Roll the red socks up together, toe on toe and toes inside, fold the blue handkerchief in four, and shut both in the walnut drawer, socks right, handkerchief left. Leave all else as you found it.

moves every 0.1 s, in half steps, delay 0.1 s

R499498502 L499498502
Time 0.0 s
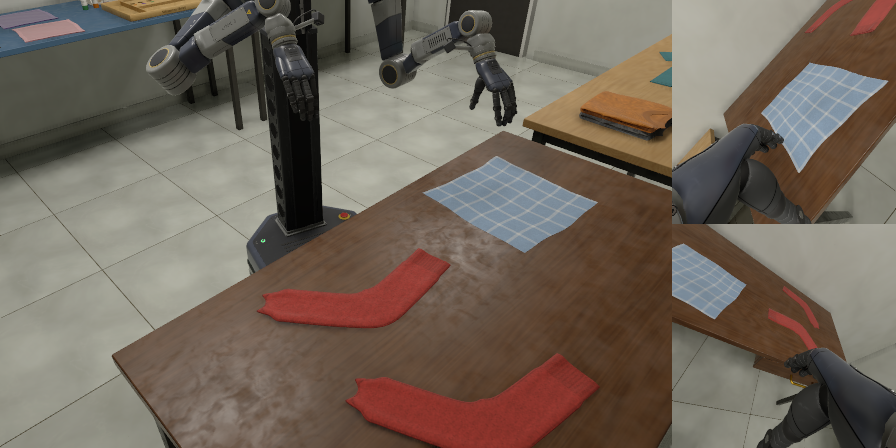C536 R481622538500600500546500411096t515488623i521606624m504606625r487607622l472604602e399607558 L602645574500600500454500589096t515512623i521394624m504394625r487393622l472396602e548639641

B502499500
B506496501
B512491503
R499502497 B519486504
B525482505
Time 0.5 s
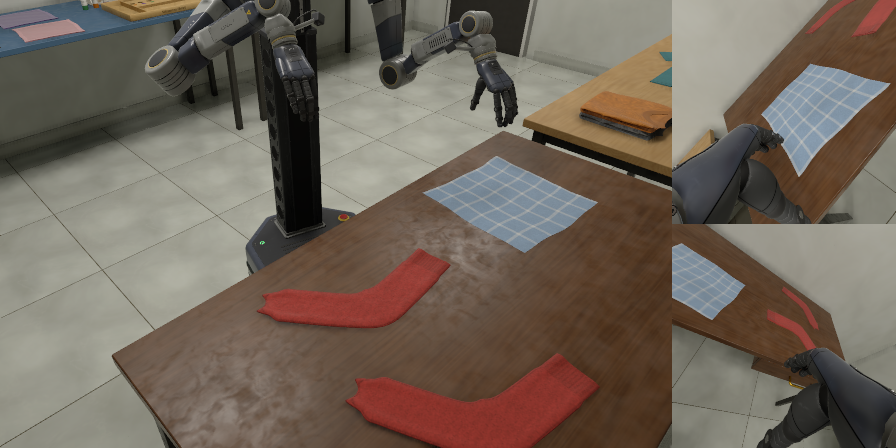C536 R481622533500600500546500411096t515488623i521606624m504606625r487607622l472604602e399607552 L602645570500600500454500589096t515512623i521394624m504394625r487393622l472396602e547638636

L497500496 B531478506
B536474508
B541471509
B544468510
B548466510
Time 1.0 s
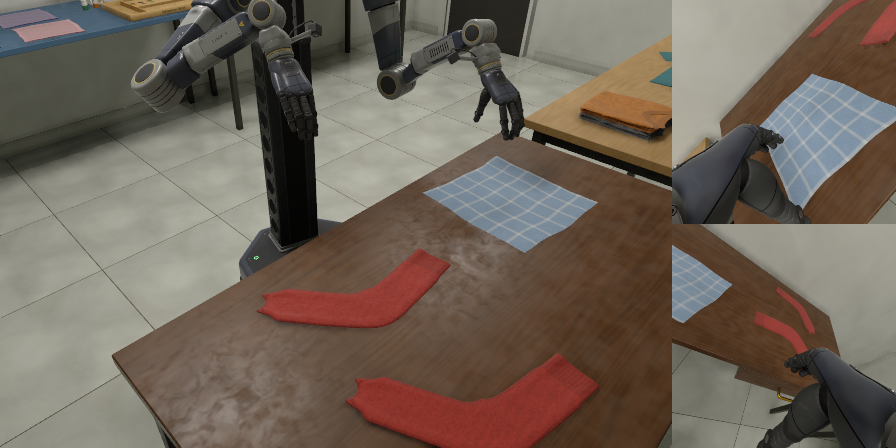C536 R481622508500600500549500413096t515488623i521606624m504606625r487607622l472604602e398607525 L601645549500600500451500587096t515512623i521394624m504394625r487393622l472396602e544638613

B552463511
B555461511
B556460512
B557460512
B558459512
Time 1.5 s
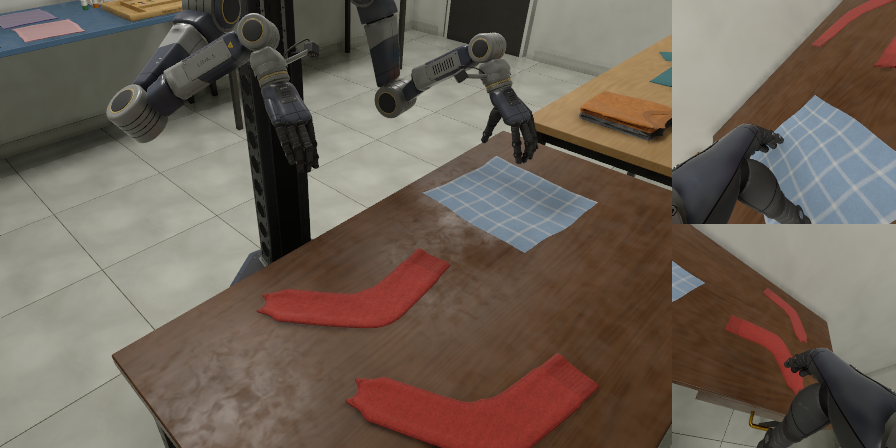C536 R482622476500600500552500415096t515488623i521606624m504606625r487607622l472604602e399607494 L600645521500600500448500585096t515512623i521394624m504394625r487393622l472396602e541638587

B558458512
B558459512
B556461512
B554462511
B551464511
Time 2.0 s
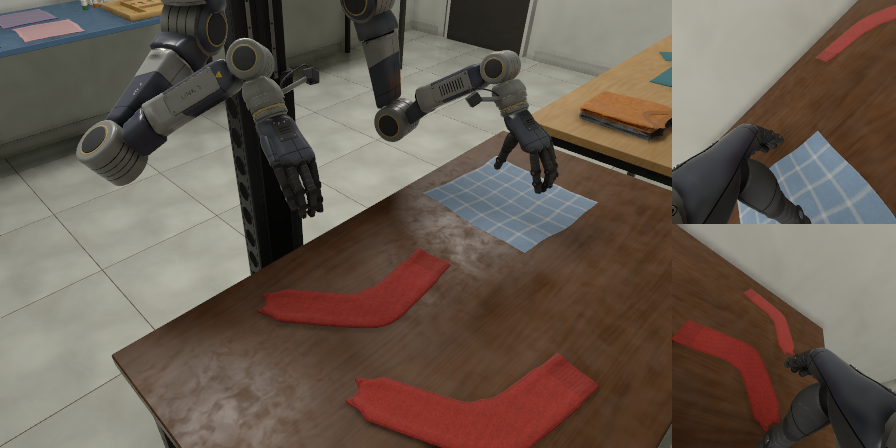C536 R485622438500600500556500417096t515488623i521606624m504606625r487607622l472604602e401607453 L601645489500600500444500583096t515512623i521394624m504394625r487393622l472396602e539638552

B547466510
B543469509
B539472508
B534476507
B528480506
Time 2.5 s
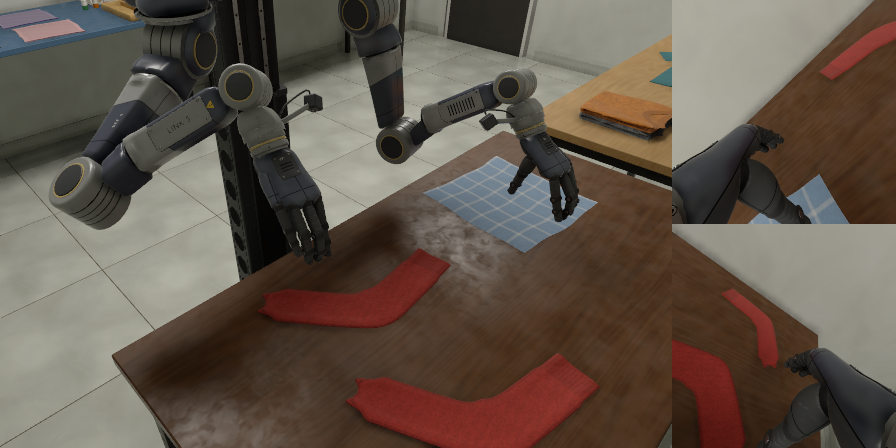C536 R488622410500600500559500419096t515488623i521606624m504606625r487607622l472604602e404607419 L602645464500600500441500581096t515512623i521394624m504394625r487393622l472396602e538639524

B523484505
B517488504
B511492503
hold
hold
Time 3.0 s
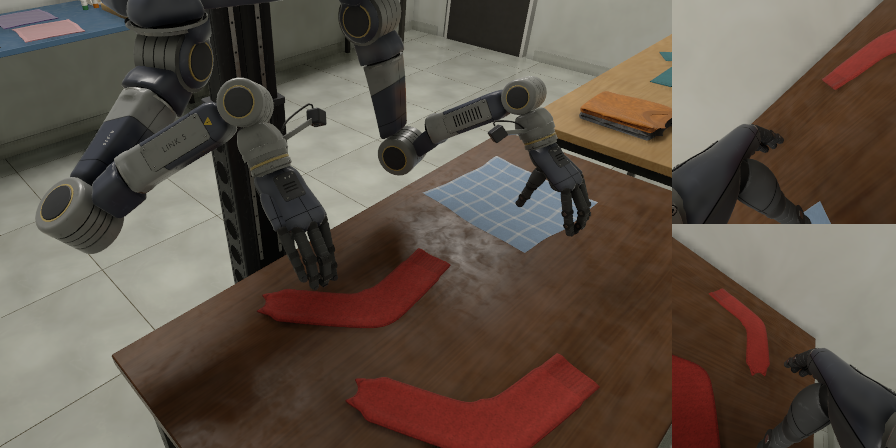C536 R490622398500600500560500420096t515488623i521606624m504606625r487607622l472604602e406607404 L604645454500600500440500580096t515512623i521394624m504394625r487393622l472396602e538639512

hold
L500500500
L501500485500502500500
L497500463497504501500
L495502440496506503500e520490485
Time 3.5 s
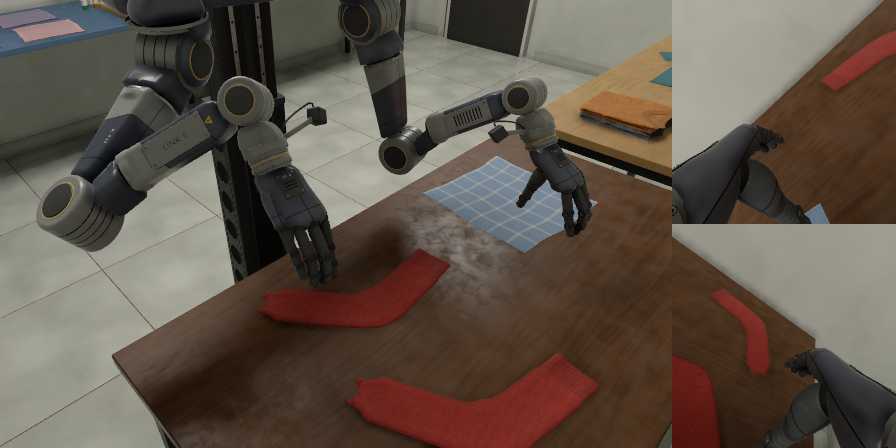C536 R490622399500600500560500420096t515488623i521606624m504606625r487607622l472604602e406607404 L604645453500600500441500581096t515512623i521394624m504394625r487393622l472396602e539638511

L490502418496508505500e531486481
L486502398496510505500e537480473
L478506383496512505500e540474466
L472508376496510505500e540470462
L468512376497508505500e542464458
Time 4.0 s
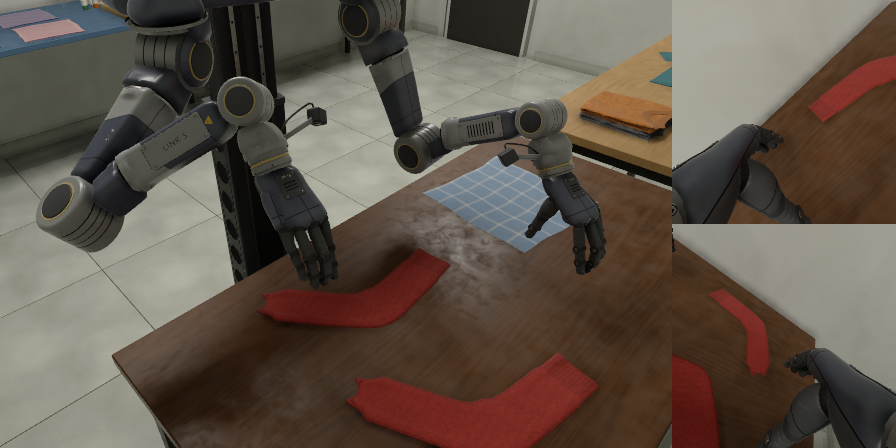C536 R490622399500600500560500420096t515488623i521606624m504606625r487607622l472604602e406607404 L599647422495600497449500586096t515512623i521394624m504394625r487393622l472396602e549632502

L465514382500506504500e542458453
L468516390502504501500e540454453
L476518405503500499500e537450454
L485518420502496496500e531448457
L496514434500492496500e526450459
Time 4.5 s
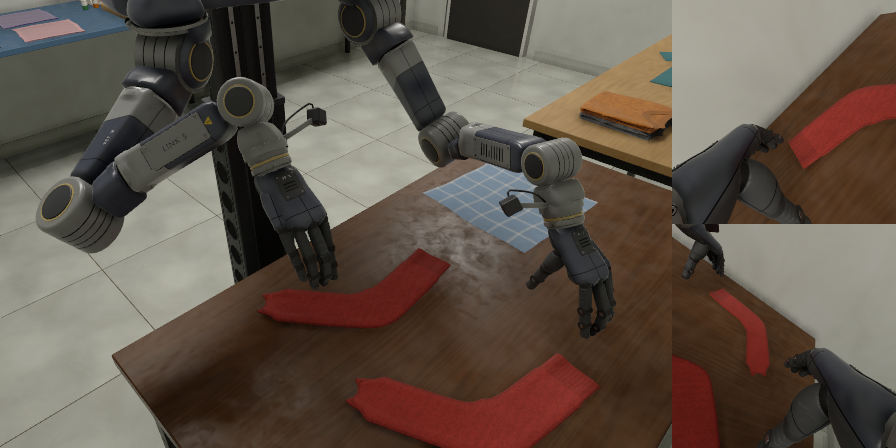C536 R490622399500600500560500420096t515488623i521606624m504606625r487607622l472604602e406607404 L592651396493600500451496587096t515512623i521394624m504394625r487393622l472396602e558622492

L507510448501490494500e521452461
L514506460501490494500e516456466
L517502473501492494500e513462473
L516498481498494495500e508472479
L511496490497494496500e504482486
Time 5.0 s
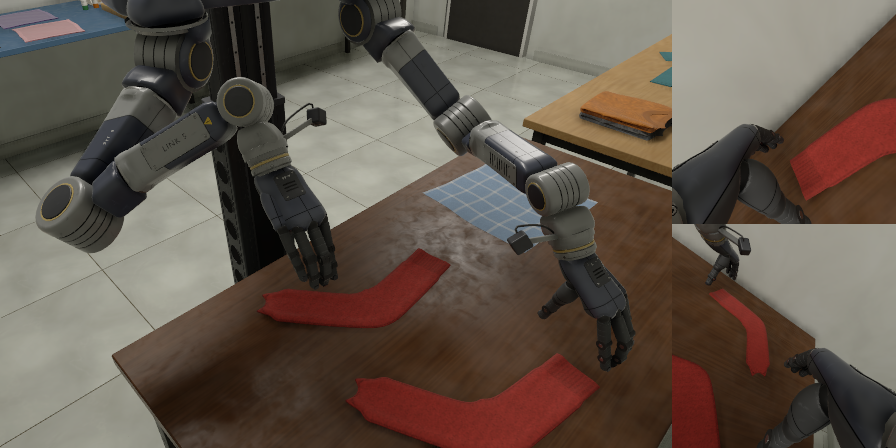C536 R490622399500600500560500420096t515488623i521606624m504606625r487607622l472604602e406607404 L595654384498600502444498583096t515512623i521394624m504394625r487393622l472396602e564610482

L505498498
L502498501
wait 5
L500498504
hold
L498498504
L498498504
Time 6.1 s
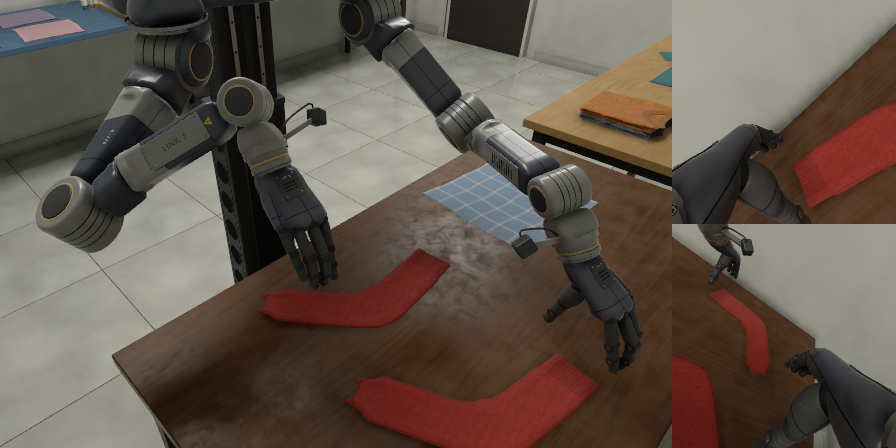C536 R490622399500600500560500420096t515488623i521606624m504606625r487607622l472604602e406607404 L596653383499600501442499582096t515512623i521394624m504394625r487393622l472396602e564607481

hold
Rt500504501i500496501m500496500r500496500l500497502 Lt500496501i500504501m500504500r500504500l500503502
R503502499500498500500t500512501i500488501m500488500r500488500l500491505 Lt500489501i500512501m500512500r500512500l500509505
R506508496500496500500t500510501i500487501m500488500r500488500 Li500513501m500512500r500512500
R513516491500494500500t500513500i500489500m500488500r500488500l501491504 L499500502t500487500i500512500m500512500r500512500l501509504
R518522486500490500500t500512500i500489500m500488500r500488500l501490503 L499502502t500488500i500511500m500512500r500512500l501510503
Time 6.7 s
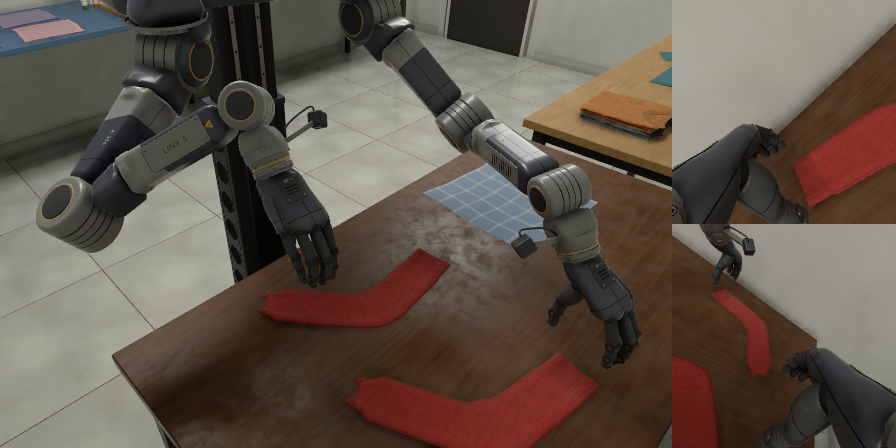C536 R491623398500600500562500421080t515499624i521593626m504595625r488595622l472596607e406607405 L596653383499600501442499582080t515502624i521407626m504405625r488405622l472404607e564608481

R522528482500486500500t500512500i500489500m500488500r500488500l501490502 L499502502t500487500i500511500m500512500r500512500l501510502
R524532478500486500500t500512500i500489500m500488500r500488500l500488501 L500502504t500487500i500511500m500512500r500512500l500512501
R526534477500486500500t500511500i500489500m500488500r500489500l500489500 L498502504t500488500i500511500m500512500r500512500l500512500
R528534478498484499500t500502500i500499500m500499500r500495500l500494500 L499504502t500490500i500505500m500507500r500505500l500510500
R527534480498484499500t501512498i500493499m500497499r500496500l500496500 L499504502t500498500i500506500m500505500r500505500l500504500
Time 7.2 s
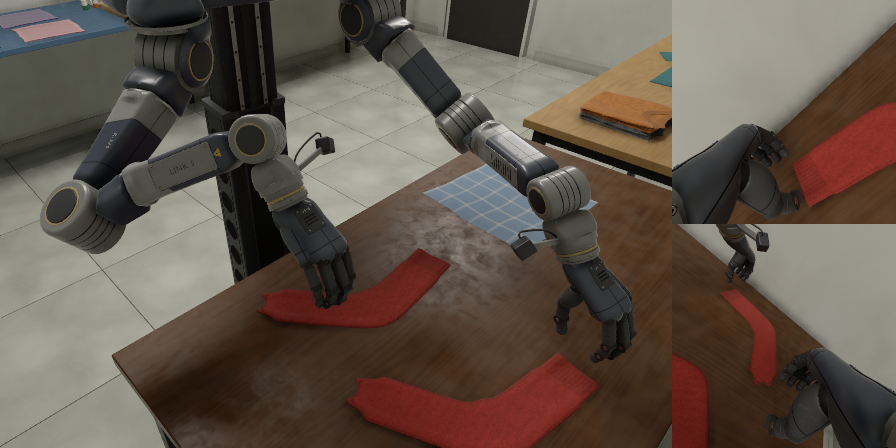C536 R498632391499600501571501430045t515517624i521576626m504576625r488577622l473578609e406610406 L596654383499600500442499582043t515482624i521424626m504424625r488424622l473422609e564608481

R526532477500484500500t500503500i500497500m500497500r500498500e506500496 L500502504t500498500m500503500r500503500l500502500
R526532477500484500500t500503500e508498493 L498502504t500498500m500502500
R526534477498486499500t500508499i500495499m500497500e510500494 L499504502t501488498i500507499m500504499
R526534477498486499500t500499500i500500499m500499500 L499504502t500497500i500502500m500501500r500501500
R526532477500486500500i500501500 Lt500502500i500499500
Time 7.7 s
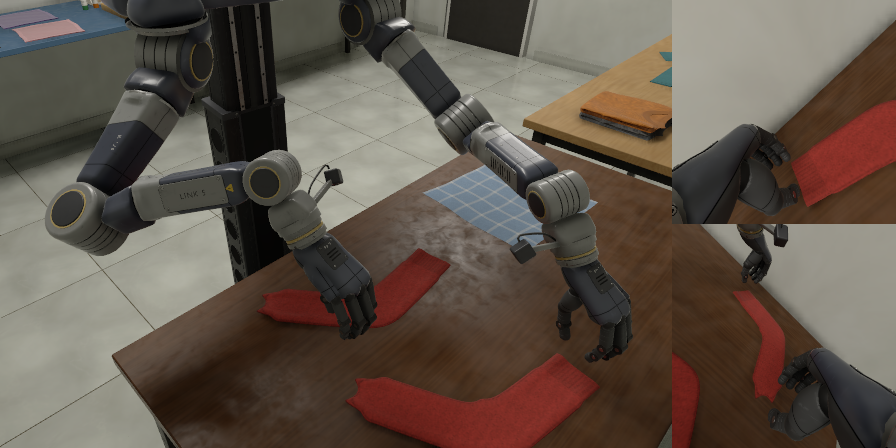C536 R505642385499600500581501441032t515525624i521571625m504573625r488574622l473576609e408610405 L596656383499600501442499582029t516474624i521431625m504429625r488427622l473426609e564608481

R525532479500486500500 L500502504t499505501i500496500
R525534479499486497500 L500504504m500499500
R525534481501486498500 L498506504
R522534482500486500500 L499508502
R520532481498488499500 L499510502
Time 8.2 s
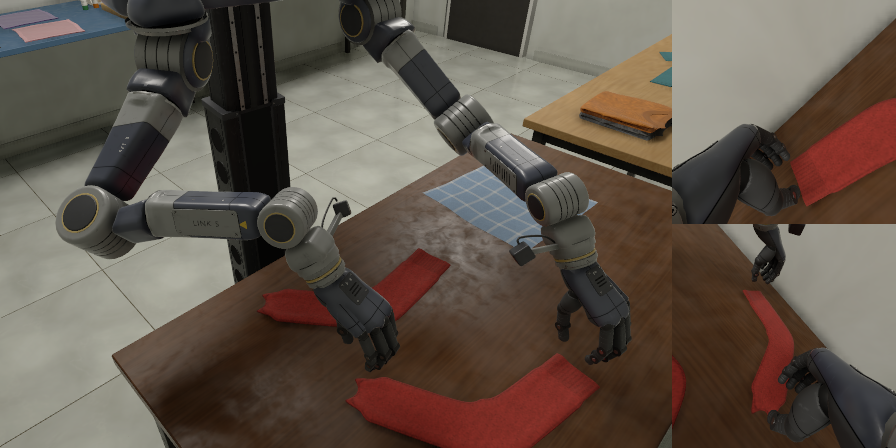C536 R512651378499600501588501453038t515520624i521573625m504573625r488574622l473576609e412611404 L596657383499600500442499582035t515478625i521428625m504428625r488428622l473426609e564609482

R518532484498490499500 L499512502
R515530487500490500500 L498512504
R513524491500492500500 L498508504
R511516492498494499500e512494493 L499504502
R506510496 L499502502
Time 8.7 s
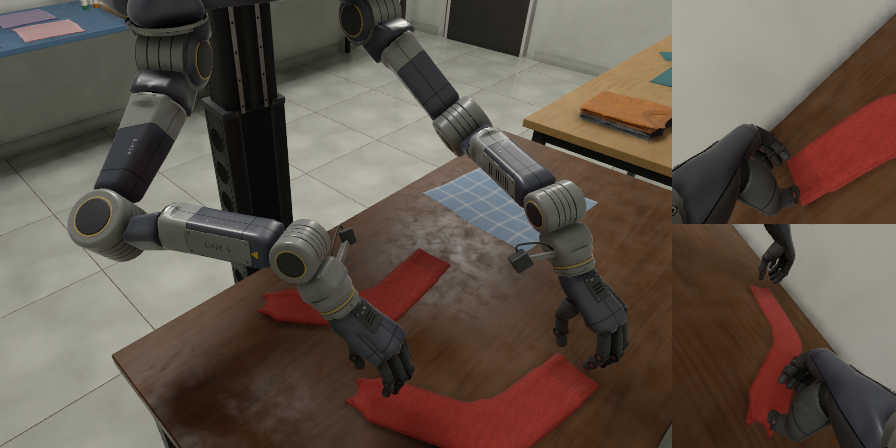C536 R517659374499600500592501461038t515520624i521573625m504573625r488574622l473576609e417611403 L596660383499600501442499582035t515478625i521428625m504428625r488428622l473426609e563609481

hold
hold
R499498502500500500500
hold
R499500502 L498500504
R500506500 L499506502
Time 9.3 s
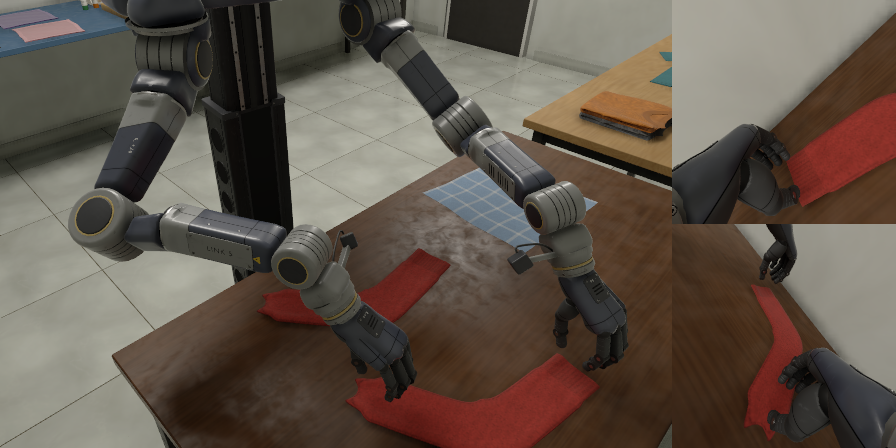C536 R517661373499600500592501462038t515520624i521573625m504573625r488574622l473576609e418610402 L596661383499600501442499582035t515478625i521428625m504428625r488428622l473426609e563610481

R500514500 L500514500
R501524498 L501522498
R502530496 L499528497
R502534496 L498532499
R500532496 L498532499
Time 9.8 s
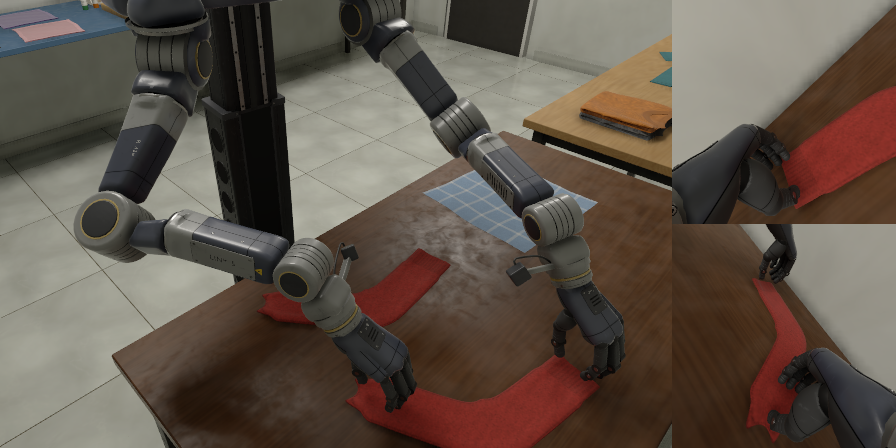C536 R518666372499600500592501462038t515520624i521573625m504573625r488574622l473576609e419612403 L596666382499600501442499582035t515478625i521428625m504428625r488428622l473426609e561609480

R499526497 L500526500
R500518500 L500516500
L499508502
R499506502
hold
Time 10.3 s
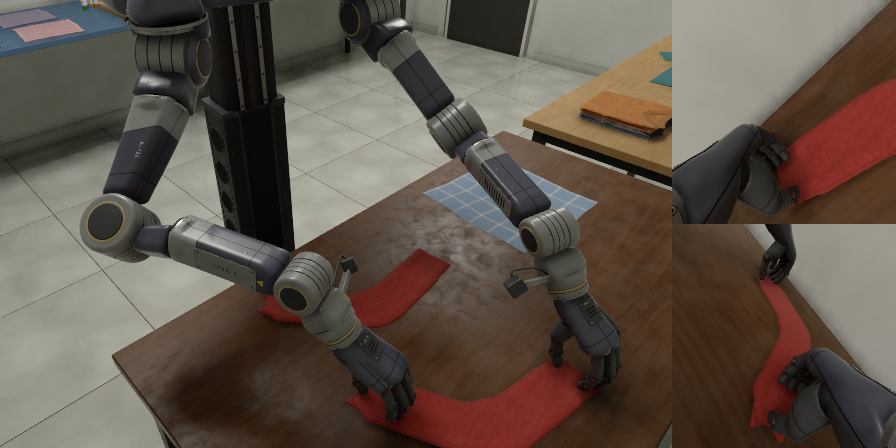C536 R518671371500600499592500462037t515520624i521573625m504573625r488574622l473576609e420614405 L597671382499600500442500582035t515478625i521428625m504428625r488428622l473426609e559609478

hold
Rt500504500i500497500m500497500r500495500l500496500 Lt500495500i500503501m500503501r500504500l500504500
Ri500496500m500496500 Lt500494500i500504501m500504501r500505500l500505500
Rt500504500r500495500l500495500 Li500505500m500504500r500505500l500505500
Rt500504500i500496500m500496500r500495500l500495500 L497508505503500499500t500495500i500507500m500505500r500505500l500505500
Ri500496500m500496500r500495500l500495500 Lt500495500i500507500m500505500r500505500l500505500
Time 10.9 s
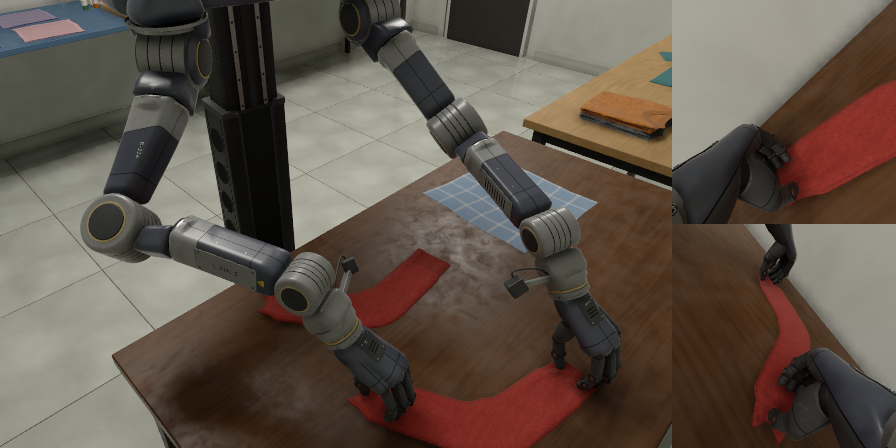C536 R518671371500600499592500462031t515523624i521569625m504569625r488569622l473571609e420614405 L597671381500600500442500582026t515473625i521432626m504432625r488433622l473431609e559609478

Rt500504500i500496500r500495500l500495500 Lt500495500i500506500m500505500r500505500l500505500
Rt500504500i500496500m500496500r500495500l500495500 L499508506t500495500i500507500m500505500r500505500l500505500
Rt500504500i500496500m500496500r500495500l500495500 Lt500495500i500507500m500505500r500505500l500505500
Rt500504500i500496500r500494500l500495500 Lt500495500i500507500m500505500r500505500l500505500
Rt500505500i500496500m500496500r500494500l500495500 Lt500494500i500508499m500505500r500505500l500505500
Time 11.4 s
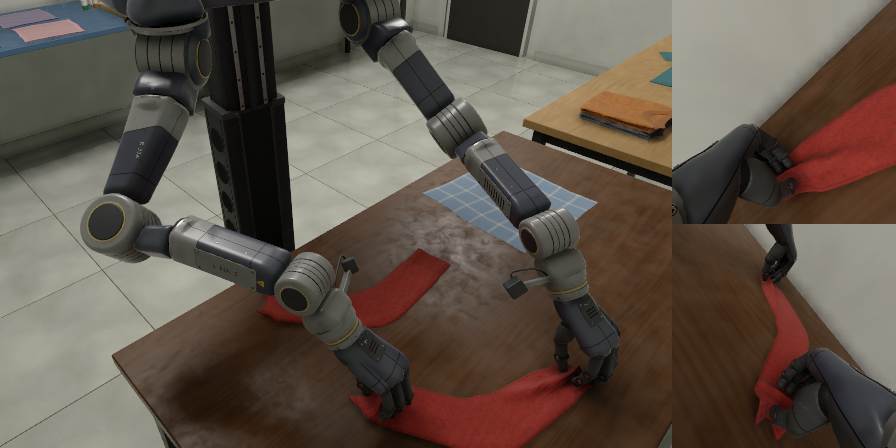C536 R518671371500600500592500462022t515527624i521565625m504564625r488562622l472564609e420614405 L597671381500600500443500582012t515467625i521441626m504440625r488440622l472438609e559609478

Rt500505500i500496500m500496500r500494500l500495500 Lt500494500i500508499m500505500r500505500l500505500
Rt500505500i500496500m500496500r500494500l500494500 Lt500494500i500507499m500505500r500505500l500505500
Rt500505500i500496500m500496500r500494500l500494500 Lt500492499i500507498m500505500r500505500l500506500
Rt500506500i500496500m500496500r500494499l500494500 Lt500496499i500506498m500506500r500506500l500506500
Rt500506500i500496500m500496500r500494499l501494500 Li500504499m500506499r500505500l501505500
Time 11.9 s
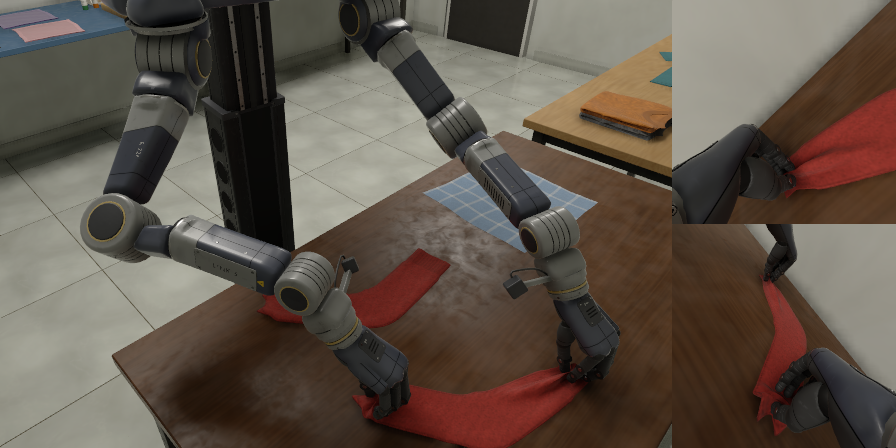C536 R518671371499600500592500462010t515533625i521558625m504558625r487552622l472555609e420614404 L597671381500600500443500582001t515464626i521448626m504447626r488448622l472447609e559609477

Rt500506499i500496500m500496500l501495500 Lt500493498m500502499
Rt500507499i500495500m500495500 Lt500488497i499506498m500502498
Ri500495500m500495500 Lt501484495i499508497m500503498
Rt500505500i500495500m500495500 Lt501481494i499509497
Rt500506500i500494499m500495500 Lt501482494
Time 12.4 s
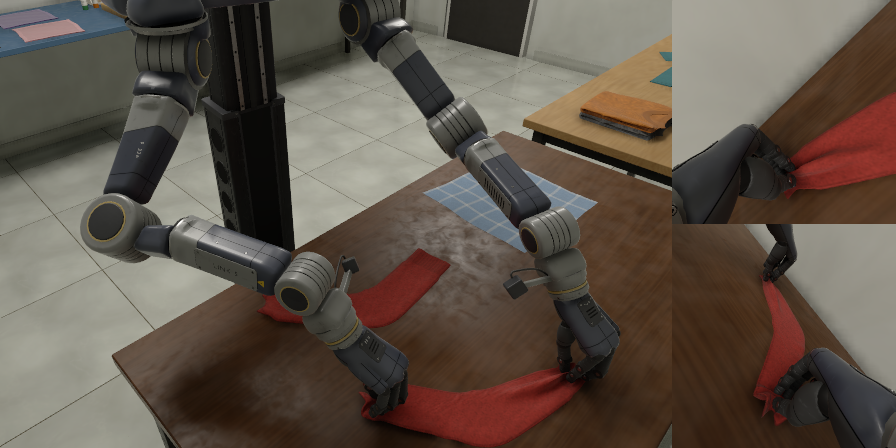C536 R518671371500600500592500462000t515538625i521553626m504553625r487547621l473549610e420614404 L597671381500600501443500582000t515464626i522448626m504448626r488453622l473451609e559609477

R496508503i500494498m500494499
Rt500507498m500497499
Rt500512496i500492497m500496498
Rt501516494i499490496m501495497
hold
R496506503 L500506504
R497502501m500496498 L500502504
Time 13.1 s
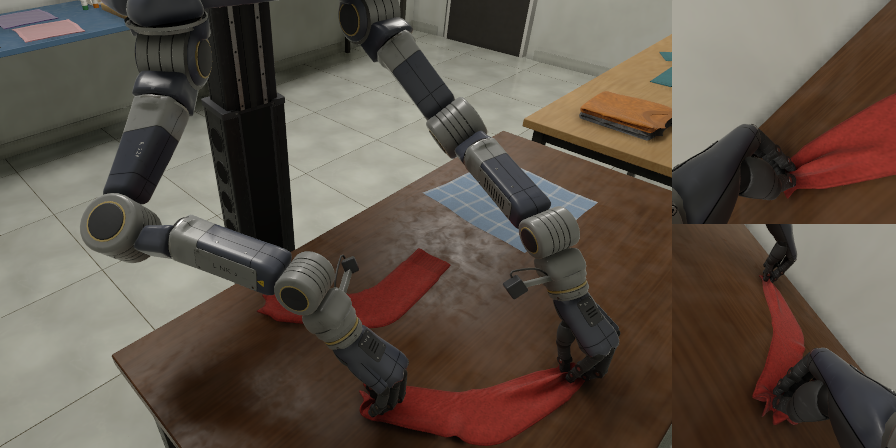C536 R518671371499600499592500462000t515539625i521552626m504550626r487547621l473549609e420614404 L596671381500600501443500582000t515463626i522449626m504448626r488453622l473451609e559609477

R497486501 L500486504
R497468501e497484488 L499470506
R498462504 L500462504
R498468504 L497468505
R498482504 L498480504
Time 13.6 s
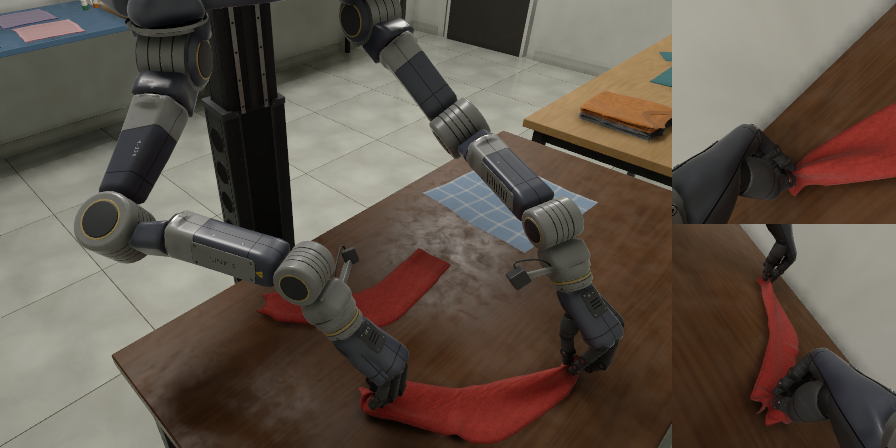C536 R518665371499600500592501462000t515540625i521552626m504550625r487547621l473549609e419612403 L597665382500600501442499582000t515463626i522449626m504448626r488453622l473451609e561609479

hold
hold
hold
hold
hold
R494488508501498503500 L494490513
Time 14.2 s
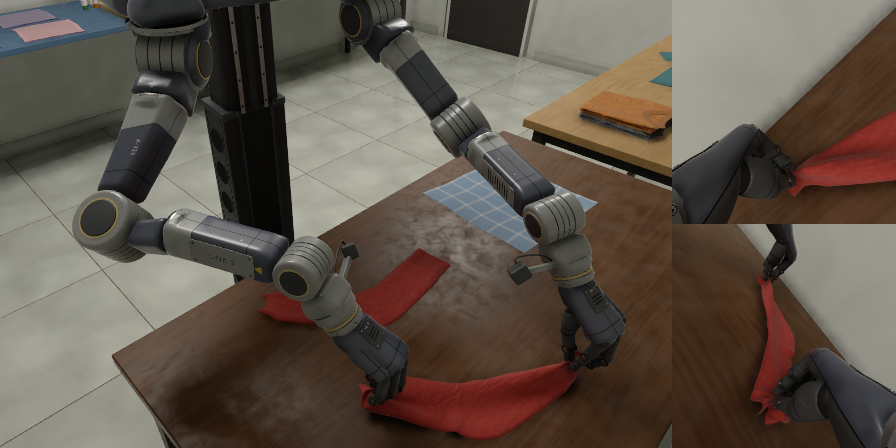C536 R518664371499600500592501462000t515540625i521552626m504550625r487547621l473549609e419611402 L597664382500600501442499582000t515463626i522449626m504448626r488453622l473451609e561609479

R488478516 L484478524500498500500
R480462528500496504500 L475462539500496500500
R471452537501494507500 L465452550500494500500e514526546
R467448542503494508500 L461448555500494500500
R466452544503494508500 L459452558500494500500
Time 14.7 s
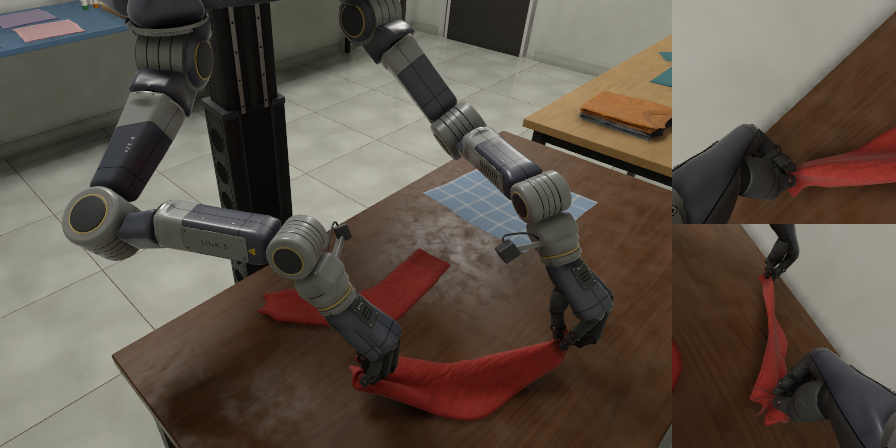C536 R514657376496600500593504465000t515540625i521552626m504550625r487547621l473549609e415609402 L592657389500600501440500580000t515463626i522449626m504448626r488453622l473451609e563614487

R465462545502494510500e479478492 L458462562501494503500
R462474548504494511500e480480495 L454474565501494503500
R460484552504492511500e479488501 L452484568502494501500
R460488552504492511500e480492504 L451488572502492501500
R459490549503492512500e480492504 L451490570502492501500
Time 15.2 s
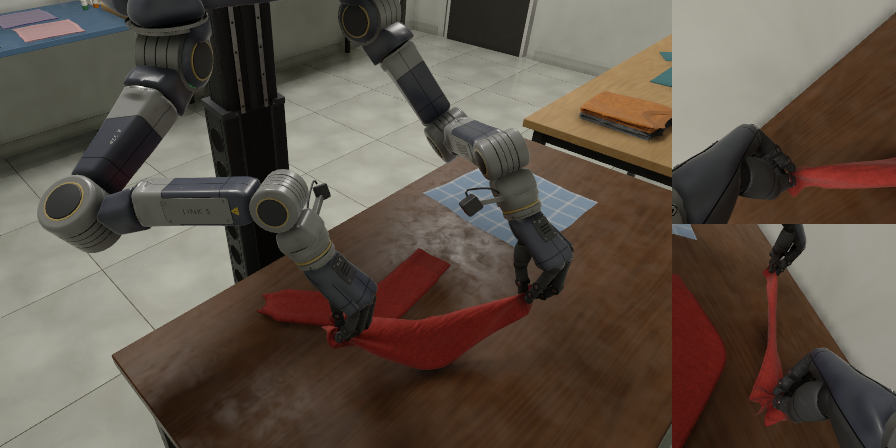C536 R504648389487599502595513471000t515540625i521552626m504550625r487547621l473549609e408605402 L580648405500600500436500576000t515463626i522449626m504448626r488453622l473451609e561623500

R459494549503494512500e483492503 L452494568502494501500
R462500548502494510500 L457500564502494501500
R466504544503494508500 L458506560502494501500
R469508543503494508500 L459508558500494500500
R467510542503494508500 L460512556501494498500
